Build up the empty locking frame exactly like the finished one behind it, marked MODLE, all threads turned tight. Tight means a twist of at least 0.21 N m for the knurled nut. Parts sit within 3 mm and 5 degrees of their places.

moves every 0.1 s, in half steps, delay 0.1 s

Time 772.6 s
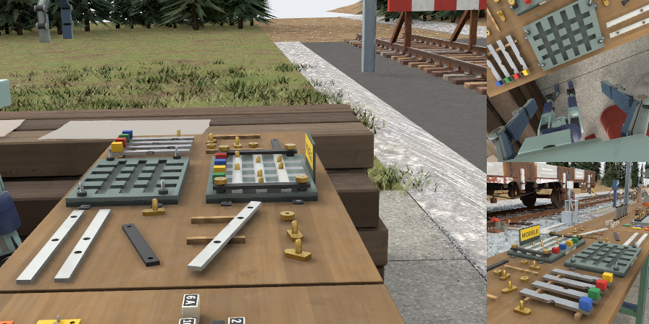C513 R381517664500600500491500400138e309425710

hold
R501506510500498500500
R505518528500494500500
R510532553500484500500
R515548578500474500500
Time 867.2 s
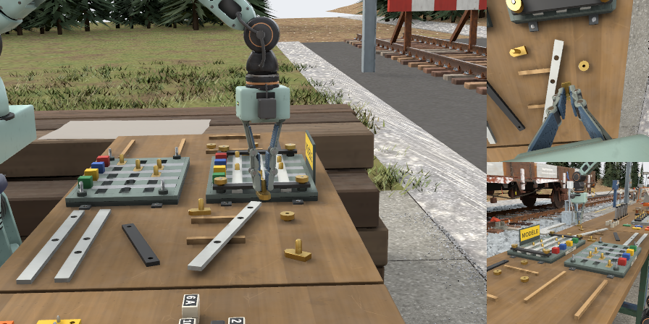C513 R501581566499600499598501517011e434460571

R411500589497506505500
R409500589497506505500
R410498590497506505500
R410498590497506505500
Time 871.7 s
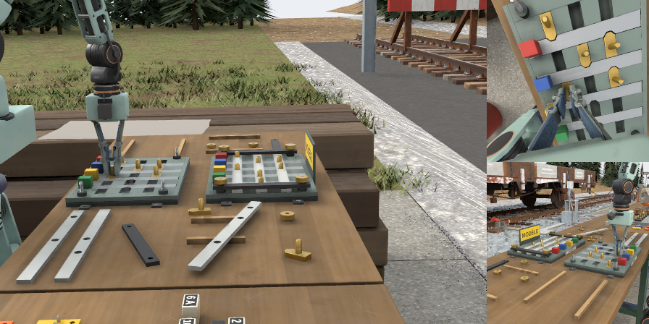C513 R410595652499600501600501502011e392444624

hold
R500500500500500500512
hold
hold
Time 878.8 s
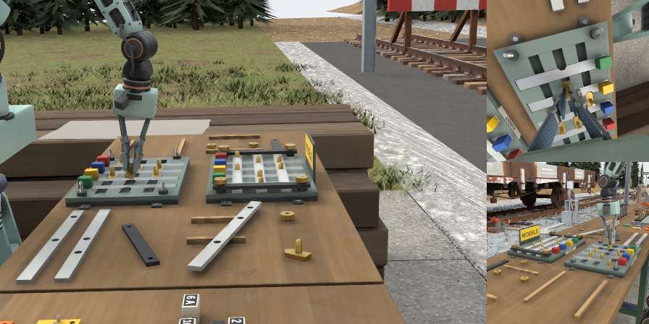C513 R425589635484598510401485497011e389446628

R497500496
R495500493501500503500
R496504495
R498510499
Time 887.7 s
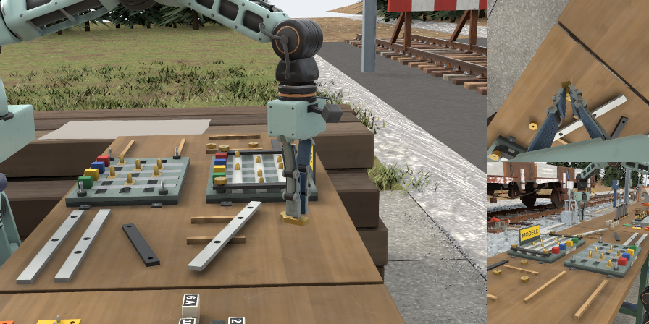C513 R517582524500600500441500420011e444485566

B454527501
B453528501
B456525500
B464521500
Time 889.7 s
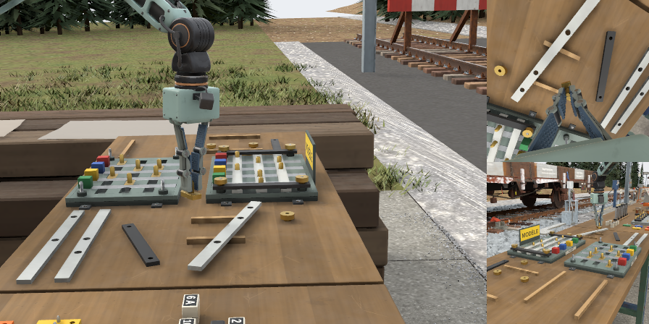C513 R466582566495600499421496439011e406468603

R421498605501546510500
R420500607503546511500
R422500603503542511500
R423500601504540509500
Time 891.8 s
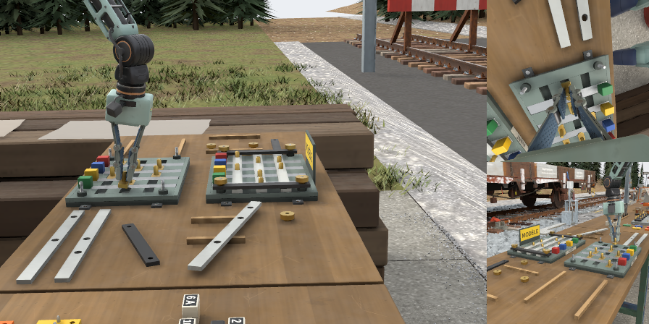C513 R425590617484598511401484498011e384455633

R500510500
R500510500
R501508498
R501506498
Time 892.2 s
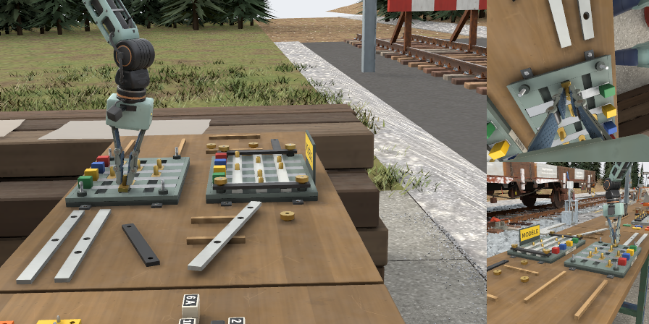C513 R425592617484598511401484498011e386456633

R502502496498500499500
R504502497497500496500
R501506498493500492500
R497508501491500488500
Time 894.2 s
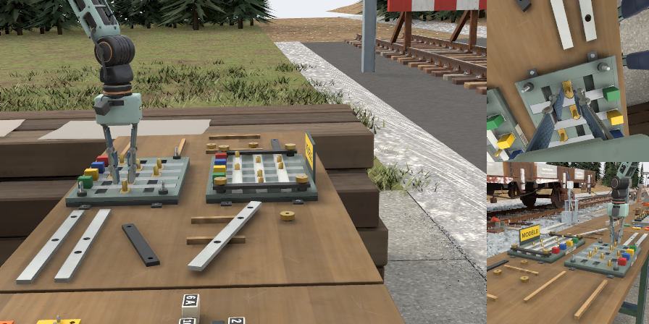C513 R424590616500600501400500499025e377451637

R479466430
R471482402e505476453
R465494388
R465498388
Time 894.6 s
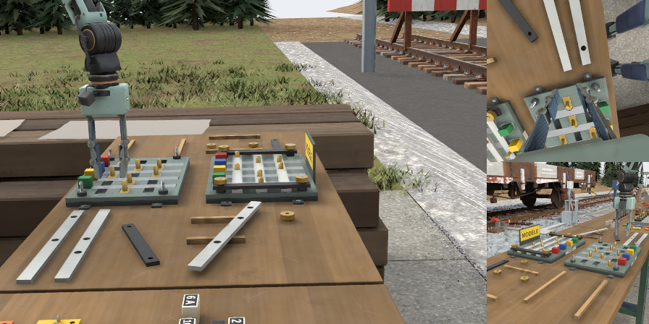C513 R419584600500600501400500499042e374444629

R465500383497502501500
R465500383
R466500386
R465502388
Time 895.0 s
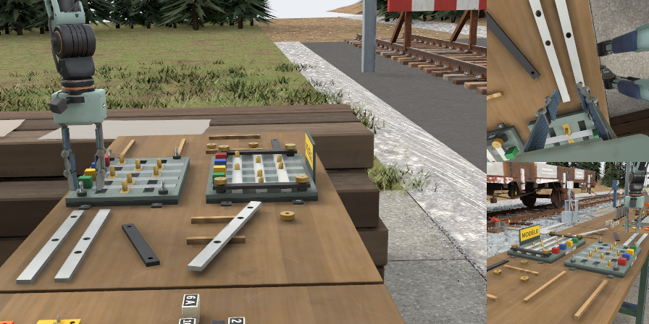C513 R412584575500600501400500500042e379442614

R467504393
R469510397e528512440
R475520416e533520447
R481528442e529520454
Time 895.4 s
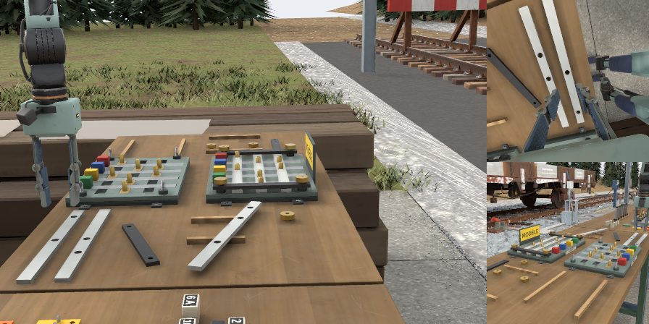C513 R405586553500600501400500500042e384442599

R489528467497500501500
R494522486
R497512496
R500504500
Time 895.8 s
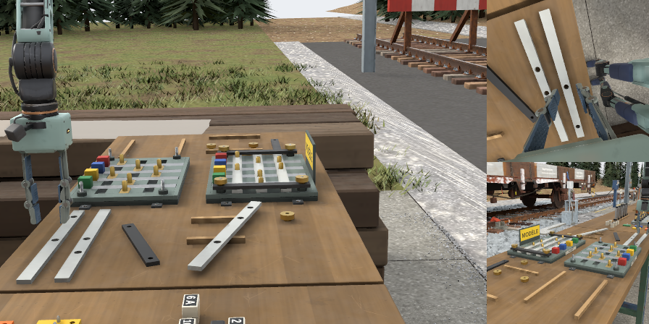C513 R403591546500600500400500500042e389446591

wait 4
R501500498
R503500499
hold
hold
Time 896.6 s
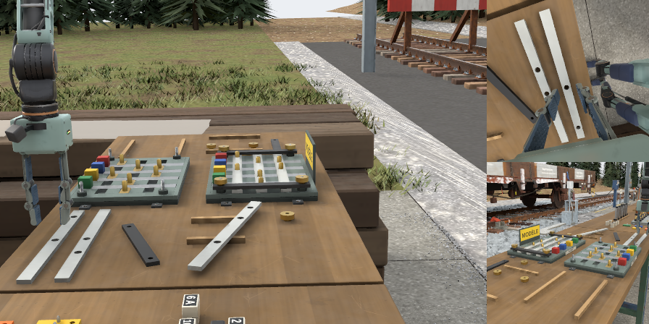C513 R403591546500600500400500500042e390447591

R500502500
R502514501
R504530502
R504540502
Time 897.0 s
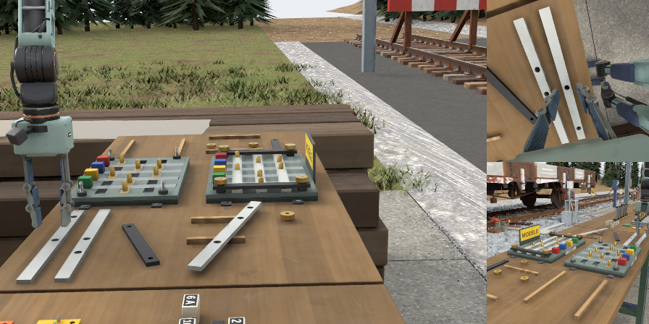C513 R404593547500600500400500500042e390447590

R502540501
R502532501
R502520501
hold
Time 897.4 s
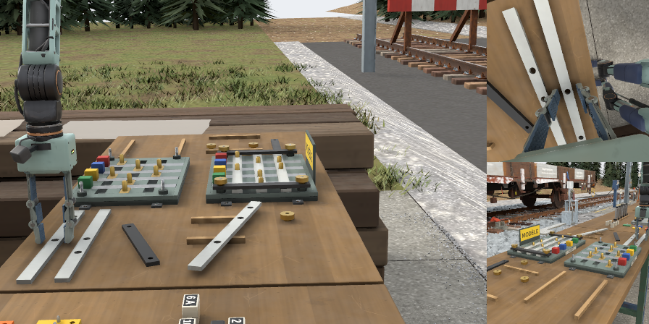C513 R404601547500600500400500500042e395452585

hold
hold
R500500500500500500472
hold
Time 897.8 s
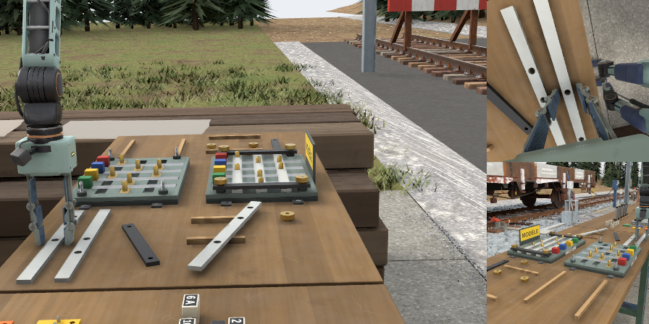C513 R404601547500600500400500500042e395453585

hold
hold
hold
hold
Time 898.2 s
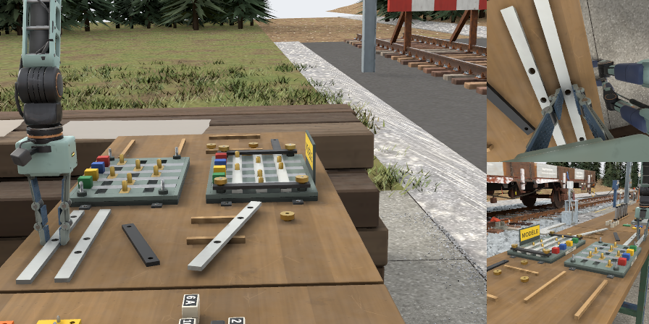C513 R404601547500600500400500500024e395453585

hold
hold
R499480502
R501456503
R505430512
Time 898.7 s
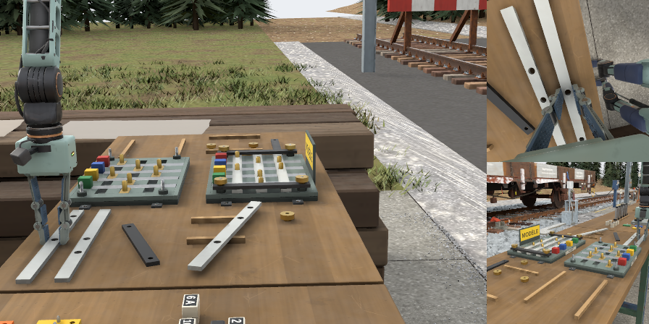C513 R404600547500600500400500500024e395452585

R510416528
R519430558500500500500
R528458588
R534482602
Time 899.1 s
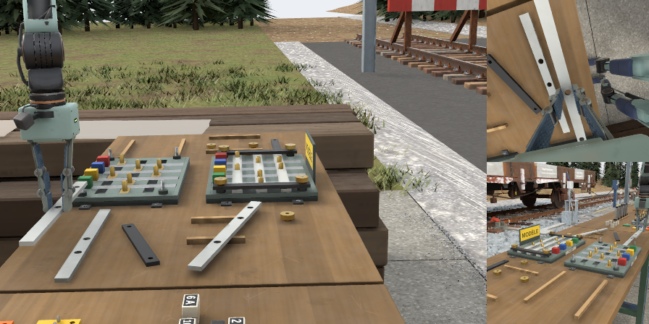C513 R406585553500600500400500500024e385443598

R532492608
R524498611501498498500e473498567
R516498609
R511498610
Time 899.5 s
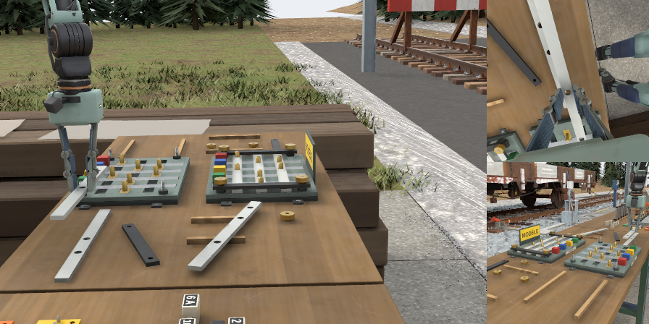C513 R413583576500600499400500500024e379441614

R508496611
R504496611
R499498611
R497498612
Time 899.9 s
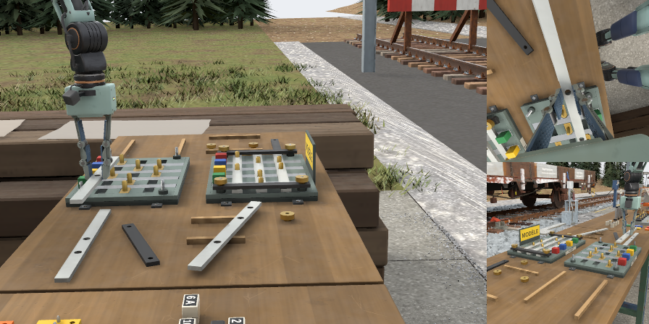C513 R414583600500600499400500500024e371441627

R495496611
R495496611501498498500e455512553
R494496613
R495498611
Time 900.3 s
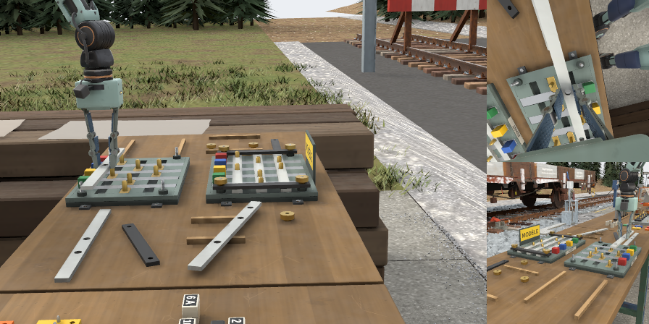C513 R413583624500600499400500500024e362443639

R494498608
R494502592
R495506577
R500516543
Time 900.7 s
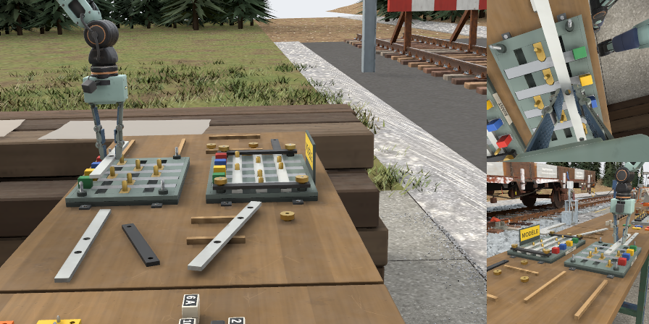C513 R411584647500600499400500499024e354448649

R499520518
R500512500
R499502497500498500500
hold
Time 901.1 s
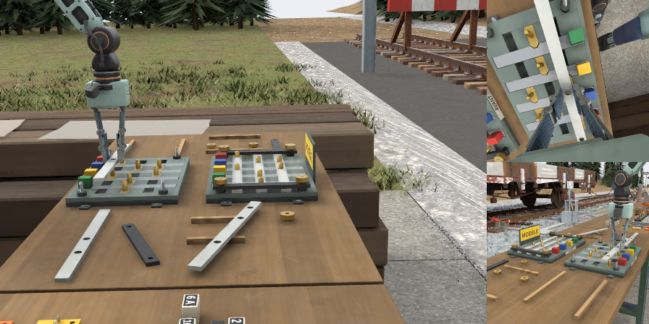C513 R411588653500600499400500499024e354451652

hold
hold
R497498496
R492500493502502501500
R492502493
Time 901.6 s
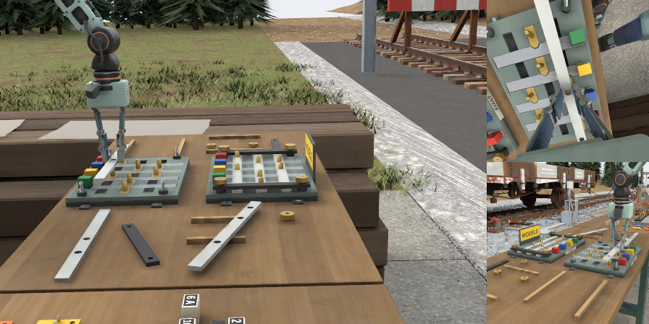C513 R411588652500600499400500498024e354451652

R497504496
R500506500
R499508502
R498508499
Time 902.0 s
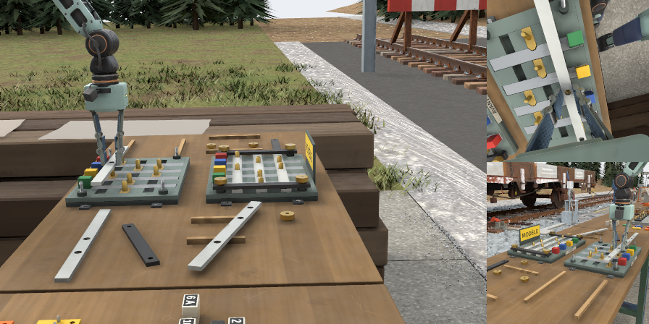C513 R410590651499600500400499499024e355451652

R500508500
R500506500
R500506500
R498506499
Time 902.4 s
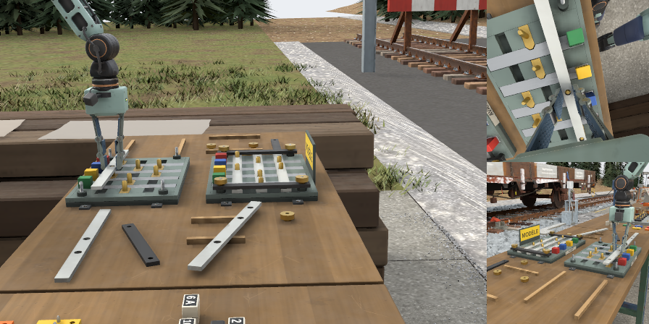C513 R410592652500600500400500499024e357452653

R500508500
R500508500
R500508500
R500506500e500510509
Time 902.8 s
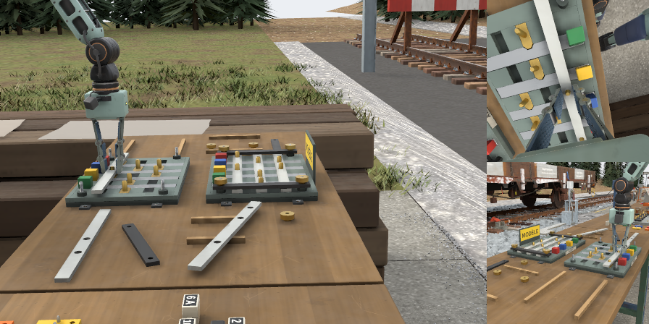C513 R410594652499600500400499499024e358453653

R500506500e500510509
R500504500e503506504
Re500502500
hold
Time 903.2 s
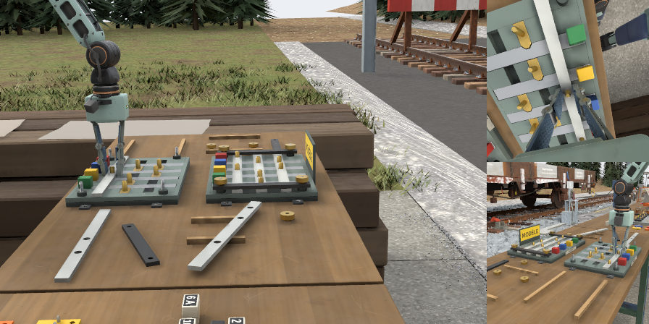C513 R410596652499600500400499499024e359455655

hold
R498498499500500500510
R498502499500500500509
hold
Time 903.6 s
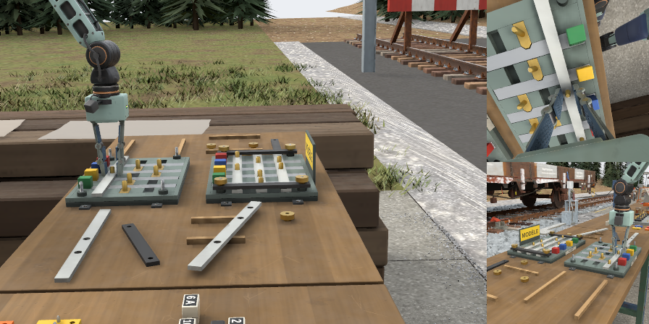C513 R410596651499600500400499499030e358455655

hold
hold
R500490500
R500472500500500500509
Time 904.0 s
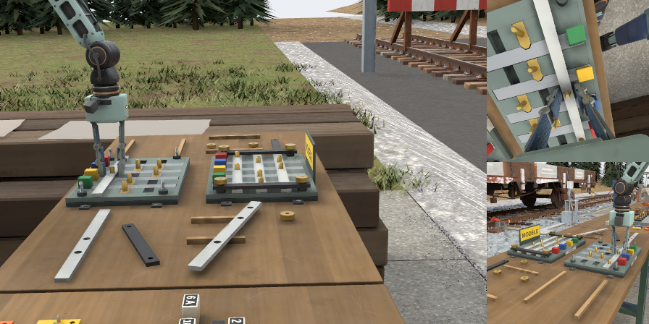C513 R409596651499600500400499499033e358455655

R502454488
R502446467
R504456434
R508474402
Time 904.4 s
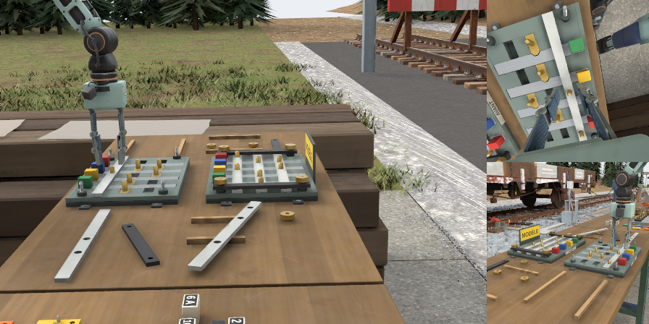C513 R410586646500600500400500499042e355450651

R510490385
R510496376
R507500377
R508500375
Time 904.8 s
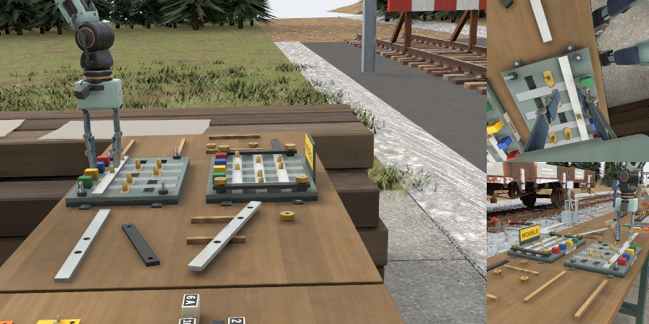C513 R412584622500600501400500499042e362443638

R508500375e547498450
R508500379e544502451
R506500378
R508500375
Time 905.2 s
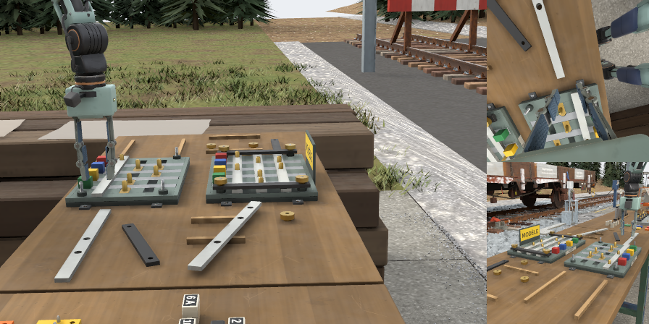C513 R414584596500600501400500499042e372442626

R508500375
R508500379
R508502379
R507504381497500501500e545524442
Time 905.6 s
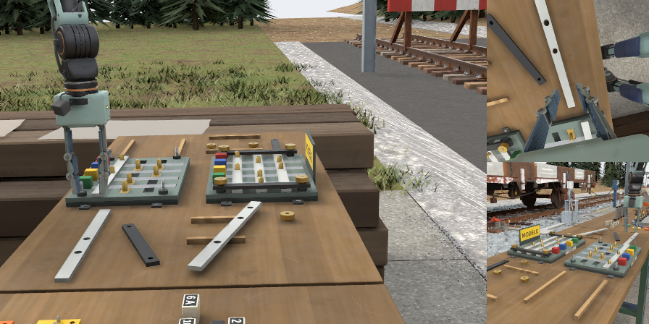C513 R416584569500600501400500499042e382443611

R506514396e544528449
R505524419e540530451
R504528446e532526462
R503526474
